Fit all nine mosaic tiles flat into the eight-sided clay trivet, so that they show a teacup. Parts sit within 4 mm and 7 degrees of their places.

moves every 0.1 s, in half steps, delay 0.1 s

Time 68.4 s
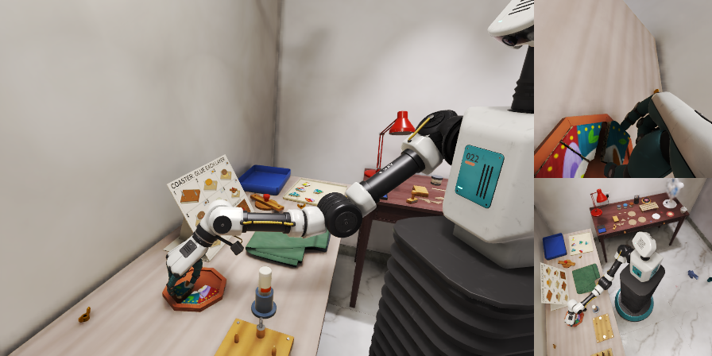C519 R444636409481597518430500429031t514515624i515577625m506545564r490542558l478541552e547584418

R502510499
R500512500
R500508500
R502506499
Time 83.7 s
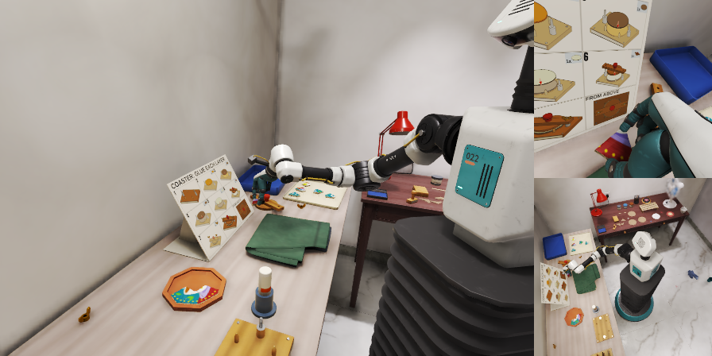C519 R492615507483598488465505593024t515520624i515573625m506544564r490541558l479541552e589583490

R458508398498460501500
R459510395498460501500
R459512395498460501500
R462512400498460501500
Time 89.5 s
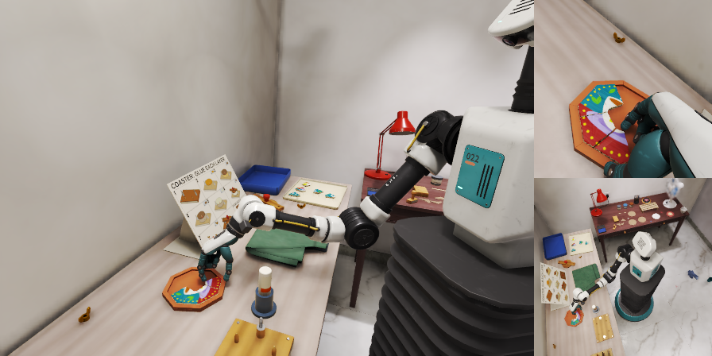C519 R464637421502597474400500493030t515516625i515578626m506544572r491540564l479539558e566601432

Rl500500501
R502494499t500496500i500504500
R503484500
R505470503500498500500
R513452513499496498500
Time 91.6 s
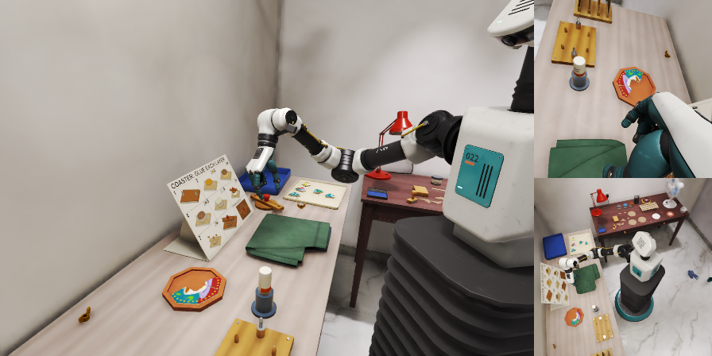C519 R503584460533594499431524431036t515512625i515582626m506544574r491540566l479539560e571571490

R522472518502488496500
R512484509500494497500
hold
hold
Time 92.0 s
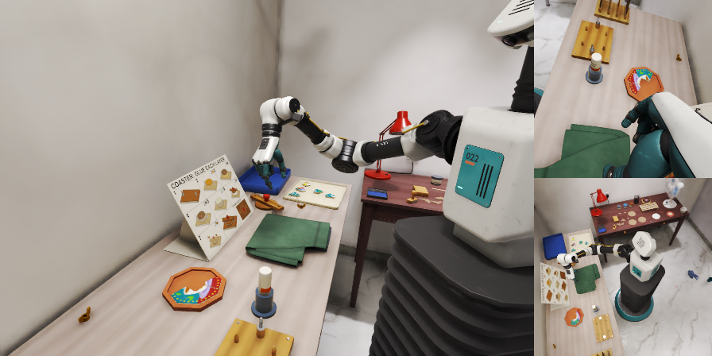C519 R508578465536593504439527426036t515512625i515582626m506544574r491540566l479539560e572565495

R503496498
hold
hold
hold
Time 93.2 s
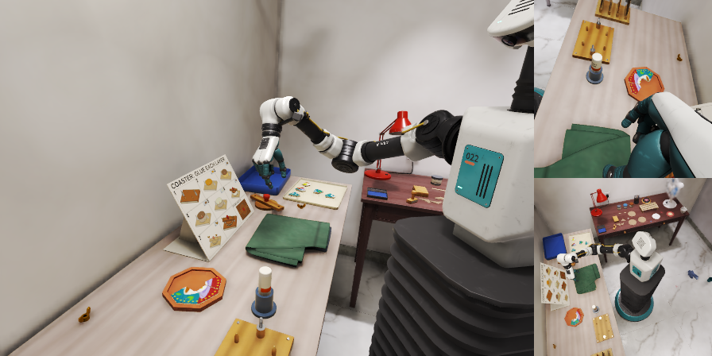C519 R508578465536593504439527425036t515512625i515582626m506544574r491540566l479539560e572565495

B497490502
B495485503
B494481504
B492476506
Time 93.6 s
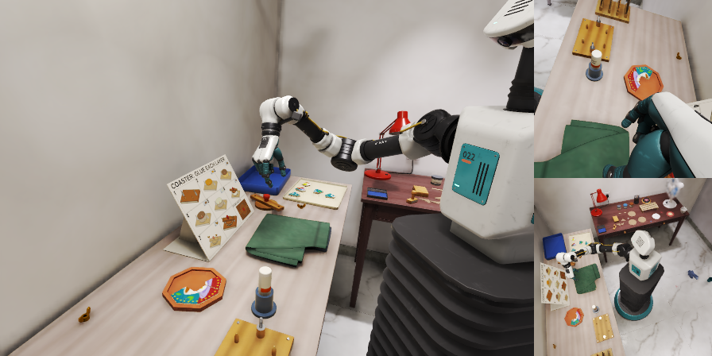C519 R508578468536593504439527425036t515512625i515582626m506544574r491540566l479539560e572564499

B491472507
B490468507
B490465507
B489463508
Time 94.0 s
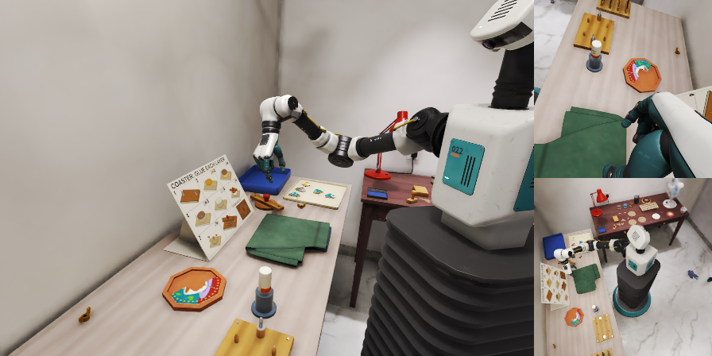C519 R508578480536593505441527424036t515512625i515582626m506544574r491540566l479539560e572564510

B488460509
B487459509
B487458509
B486457509
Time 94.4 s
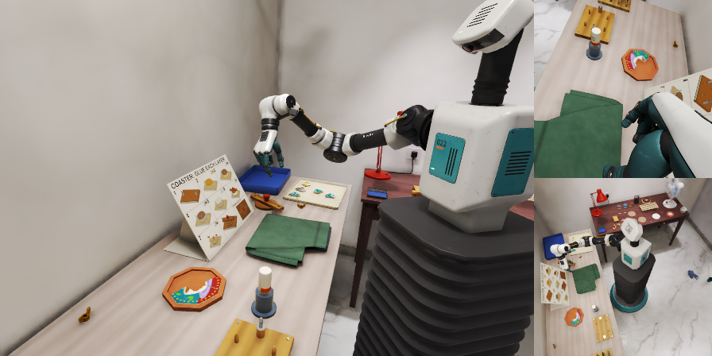C519 R508578496536593506443527422036t515512625i515582626m506544574r491540566l479539560e571565526

B487457509
B487458509
B488459509
B488462509
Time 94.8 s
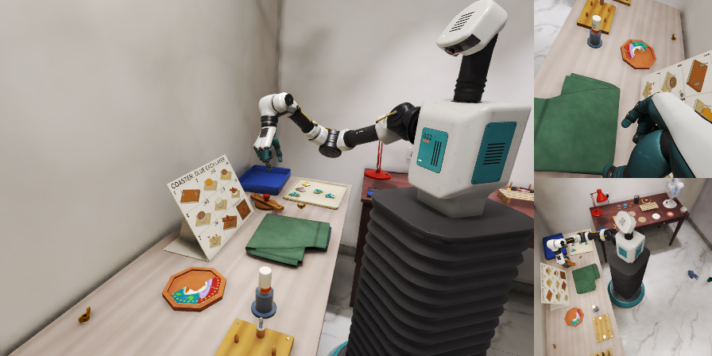C519 R508578512536593507445527421036t515512625i515582626m506544574r491540566l479539560e570565545

R501496494 B489464508
B490467507
B491470507
B492474506
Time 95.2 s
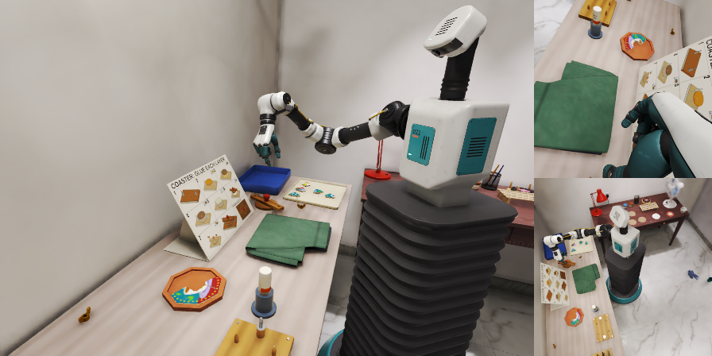C519 R507578525535593508447527419036t515512625i515582626m506544574r491540566l479539560e568565559

B493478505
B495483503
B496488503
B498493502
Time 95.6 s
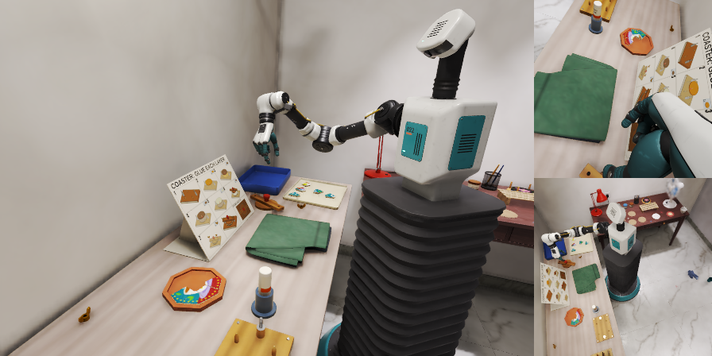C519 R507578532535593508448527419036t515512625i515582626m506544574r491540566l479539560e567565569

hold
hold
hold
hold
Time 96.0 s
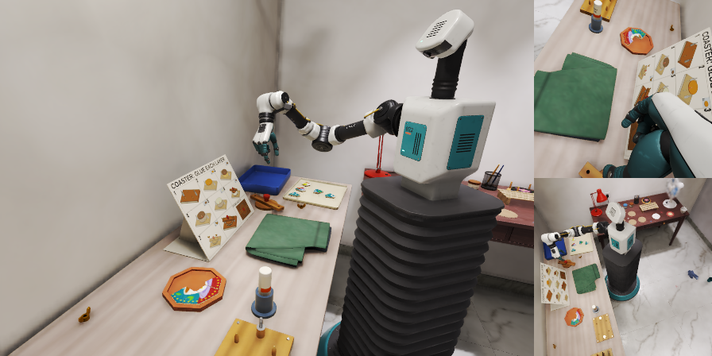C519 R506578533535593508448527419036t515512625i515582626m506544574r491540566l479539560e566565570

hold
R503504508499496498500
R505512513497490500500
R508522527494484499500
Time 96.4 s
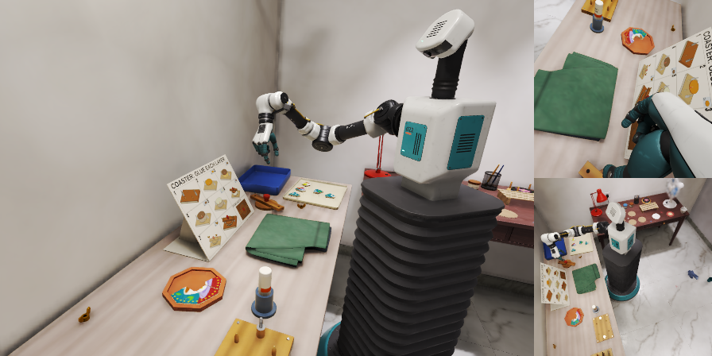C519 R506579534536593508450526417036t515512625i515582626m506544574r491540566l479539560e567565571

R509530541493478498500
R513538559494472499500
R515544572494470499500
R519544579496470501500
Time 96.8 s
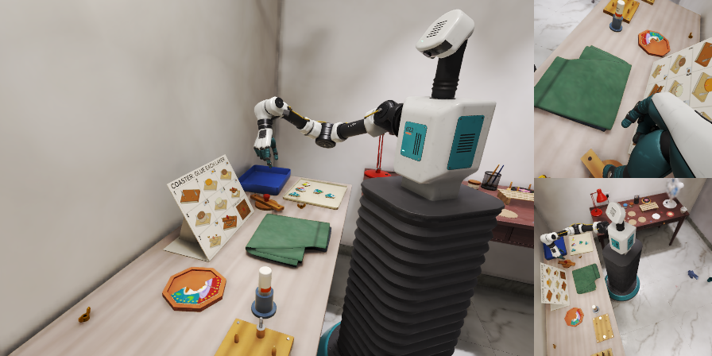C519 R508586544535593510465523409036t515512625i515582626m506544574r491540566l479539560e571562575

R521544582496470501500
R526544581497472502500
R530550581495474504500
R536558581494476505500
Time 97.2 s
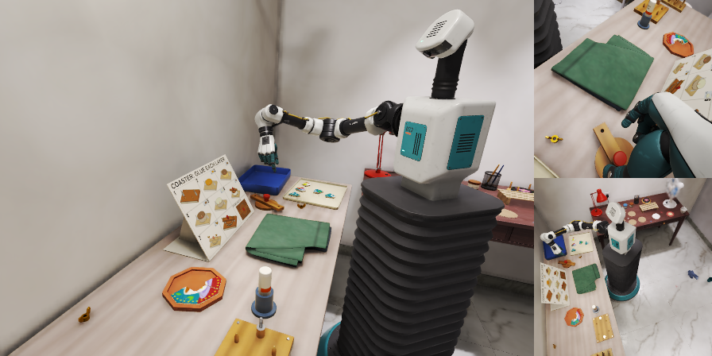C519 R513596562532594514484519403036t515512625i515582626m506544574r491540566l479539560e576557580

R539562579494480505500
R545566577493482508500
R547566573493482508500
R551562572495484509500
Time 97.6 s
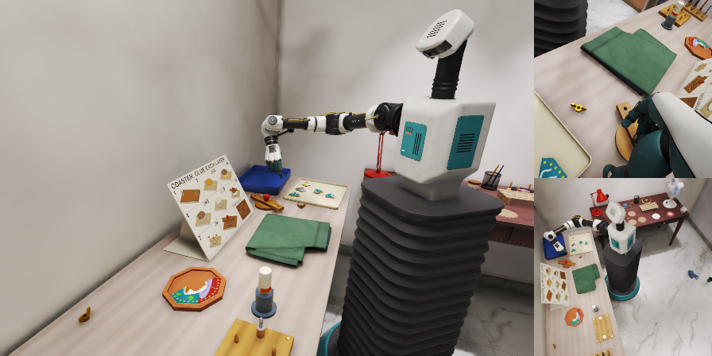C519 R520611578526596513497514401036t515512625i515582626m506544574r491540566l479539560e582550585

R554558569495484509500
R557550567493482511500
R558544561492482509500
R557534557492482509500
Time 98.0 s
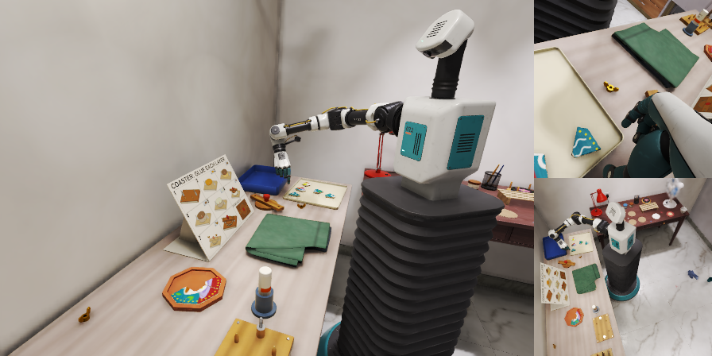C519 R531623593518598510509509401036t515512625i515582626m506544574r491540566l479539560e586544588

R558526551491480512500
R559522550488478514500
R558520548488480514500
R553524542488482514500
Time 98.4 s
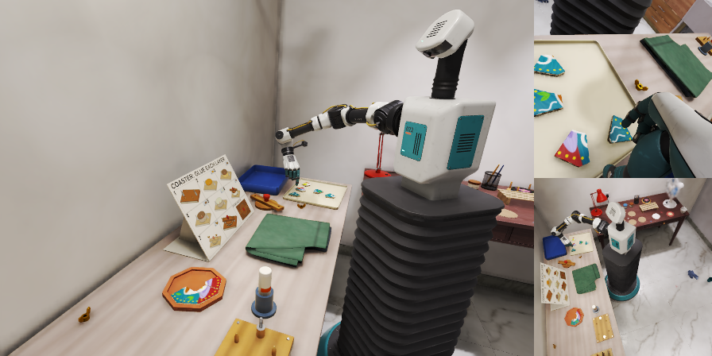C519 R542630604508600505522503402036t515512625i515582626m506544574r491540566l479539560e587541588

R548526536491486512500
R530524519496492508500
R517516505498496504500
R506506495
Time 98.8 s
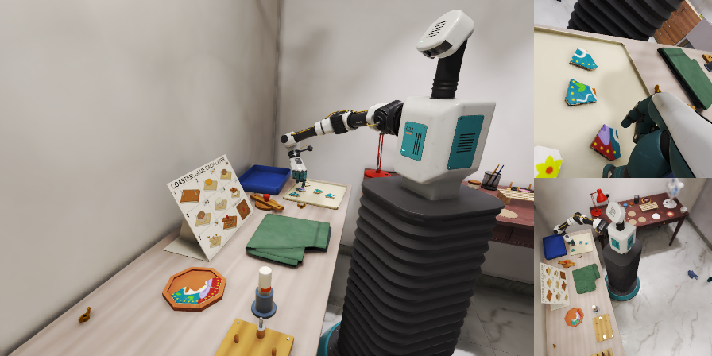C519 R549635611501600500529499404036t515512625i515582626m506544574r491540566l479539560e589548588

R503500495
hold
hold
hold
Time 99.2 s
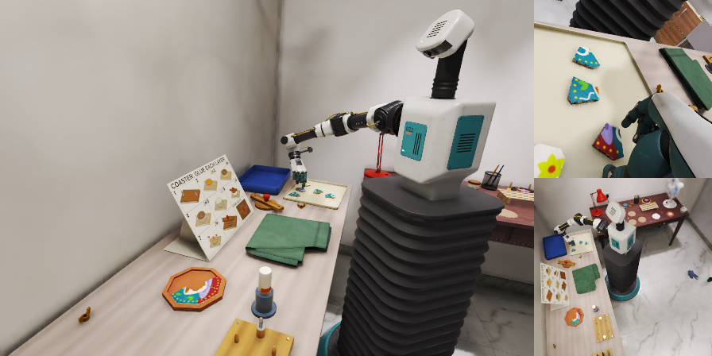C519 R549637611500600499530499405036t515512625i515582626m506544574r491540566l479539560e590550588

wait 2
R504492492
R505492491
R505492493
hold
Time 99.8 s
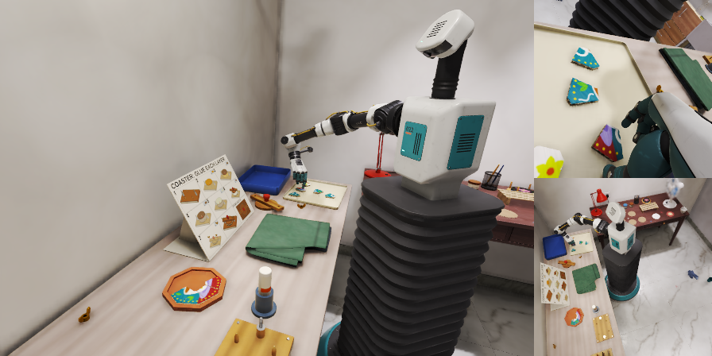C519 R549637611500600499530499405036t515512625i515582626m506544574r491540566l479539560e590549588

hold
hold
R507494492
R510496490
R513502487503502500500
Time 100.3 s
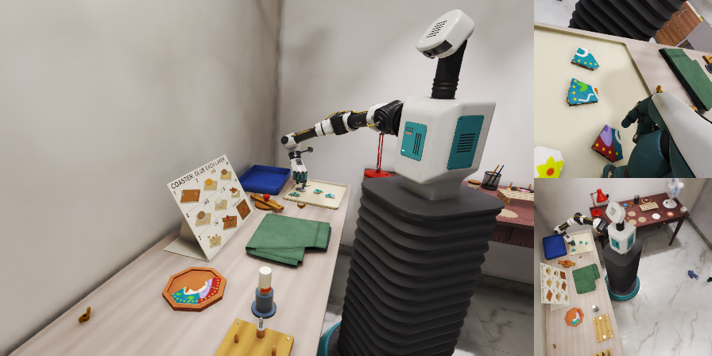C519 R549637611500600499530499405036t515512625i515582626m506544574r491540566l479539560e590548588

R513508487
R508512491
R505516493
R503514495
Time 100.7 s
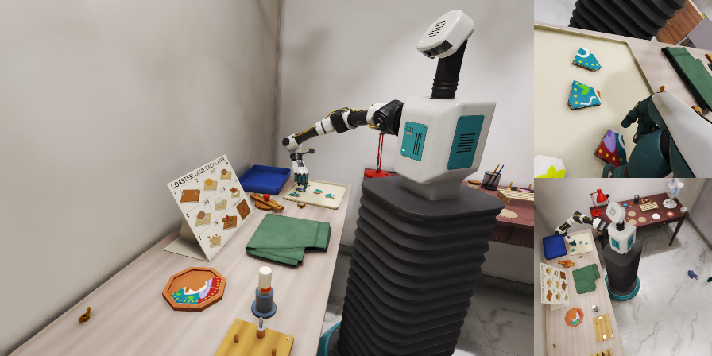C519 R551638609500600500529500404036t515512625i515582626m506544574r491540566l479539560e590546589

R503506495
hold
hold
Rt500506500i500495500
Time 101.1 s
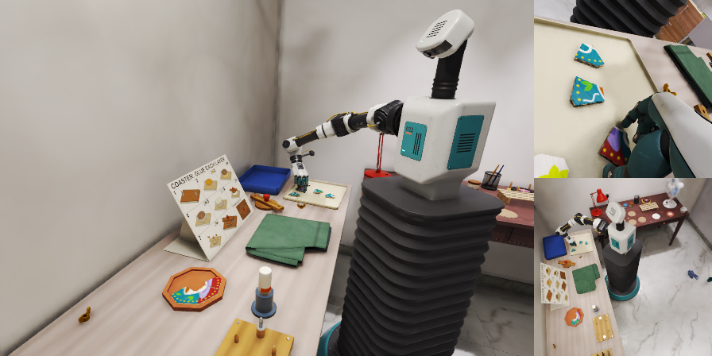C519 R551642609500600500529500404036t515512625i515582626m506544574r491540566l479539560e591551588

hold
Ri500495500
Rt500504500i500494500
Rt500504500i500494500
Rt500500499i500497500
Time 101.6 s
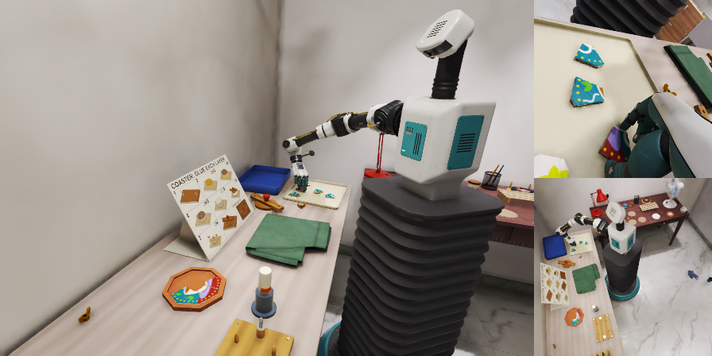C519 R551641609500600500529500404027t515518625i515576626m506544574r491540566l479539560e591550588

Rt500503499i501495499
Rt500507499i501492499m500500497r500500497l500500498
Ri501493499l501500497
Rt501508499m500500497r500500497
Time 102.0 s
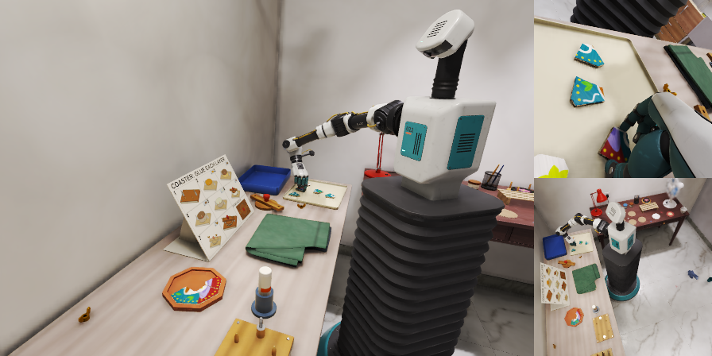C519 R551642609500600500529500404026t515518624i515574625m506544572r491540564l479539558e591551588

Ri501493499m500500497r500500497l501501497
Rm500500497
Rm500500497r499500497l500500498
Rm500500497l500500498
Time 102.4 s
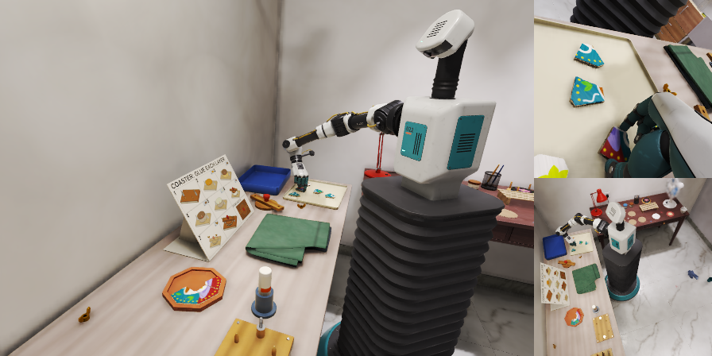C519 R551642609500600500529500404025t515519624i515574625m506544569r491540561l479540555e591551588

R502490496
R501484494m500501498r500501498l500501499
R495474484499500496500
R487464464497502492500
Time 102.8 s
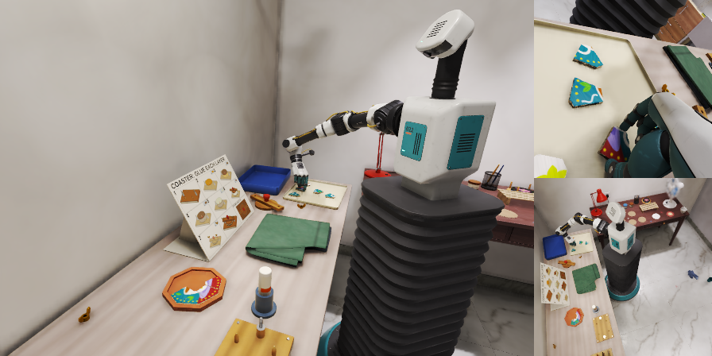C519 R551640609500600500529500404026t515519624i515574626m506545565r490540559l479540553e591549588

R479458440494504489500m500500499r500502499l500501499
R473460417493506485500
R468464403494506482500
R464468399495504481500
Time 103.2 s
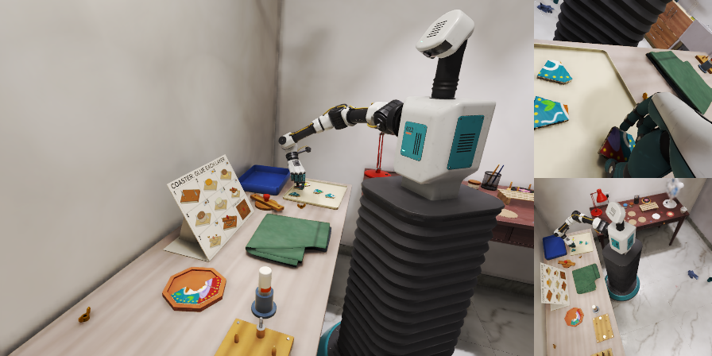C519 R546633596510599496526494404026t515519624i515574626m506545564r490542557l478541552e588542589

R462470400498504484500
R461470398499502488500
R462470400500502490500
R464472399499500493500
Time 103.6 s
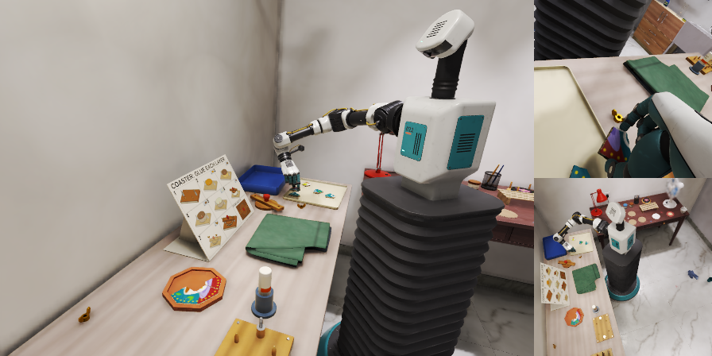C519 R538628576520598494523489403026t515519624i515574626m506545564r490542557l478541552e588545588

R468474398502500496500
R473474397502502499500
R477478396502504499500
R477480393503508498500
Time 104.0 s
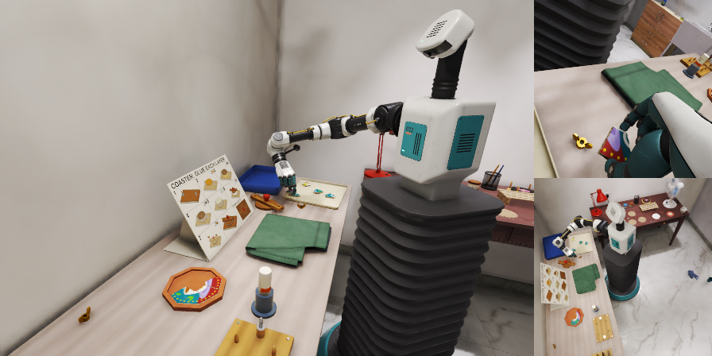C519 R531623555523597495522490403026t515519624i515574626m506545564r490542557l478541552e587555585

R476482394504512499500
R473484394506514498500
R473486394506518498500
R472486393509520498500
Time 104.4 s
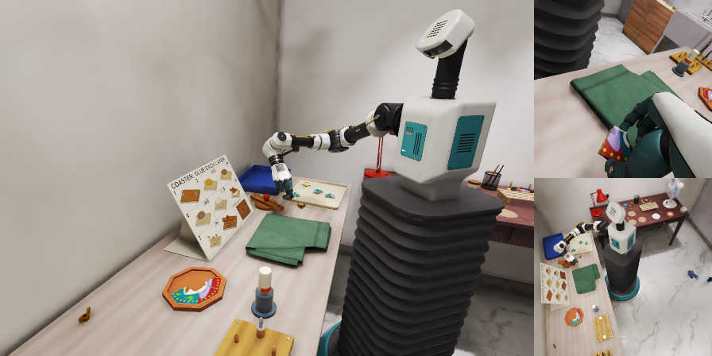C519 R527620536524597497516493402026t515519624i515574626m506545564r490542557l478541552e584569578

R476482394512522499500
R479480392512524499500
R485480400512522499500
R489478412510520500500
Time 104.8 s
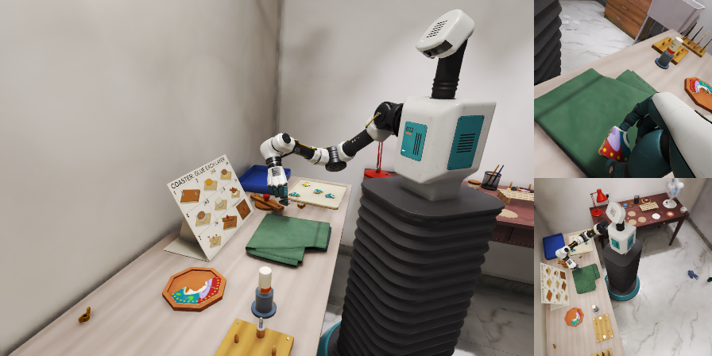C519 R521617512526597501498501400026t515519624i515574626m506545564r490542557l478541552e579586563

R494478434508518501500
R498482456506514501500
R500488474503508500500
R502494486
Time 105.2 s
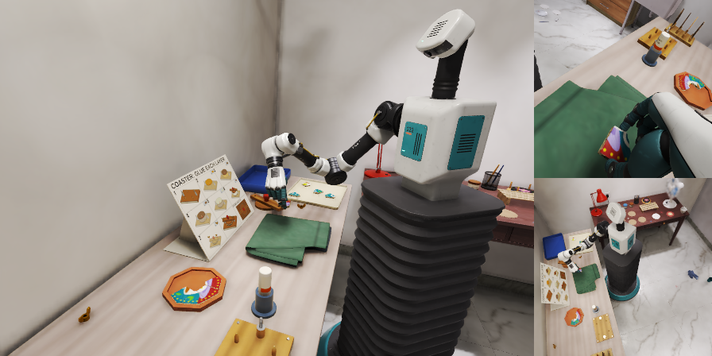C519 R519613499526597503487506401026t515519624i515574626m506545564r490542557l478541552e576596547

hold
R500496497500500500500
R502496499
hold
hold
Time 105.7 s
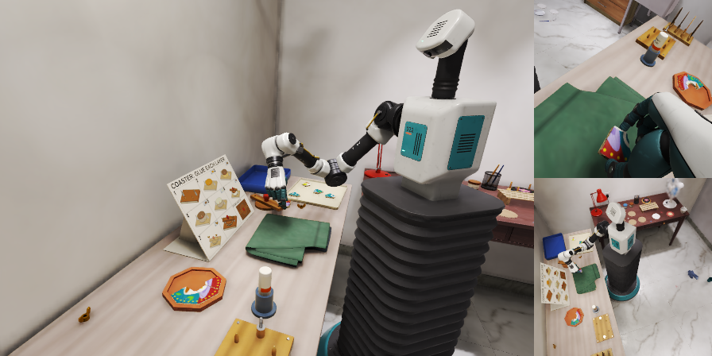C519 R519613499526597503486507401026t515519624i515574626m506545564r490542557l478541552e575597544

hold
hold
R500498500
R501500502
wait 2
